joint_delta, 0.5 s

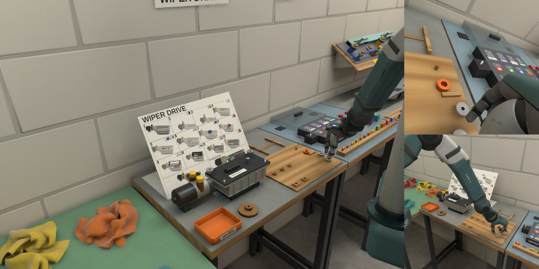R joints -38 49 103 -10 15, 517 392 899, -8 14 -99, 90 44 0, 19, tips 15 23 125, 15 70 126, 6 43 74. Torso joints 721. Base. Camera -611 208 1472, 75 52 -41, 56 -83 -4

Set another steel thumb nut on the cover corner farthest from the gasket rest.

R505514494492496498t500503500i500498500m500500500
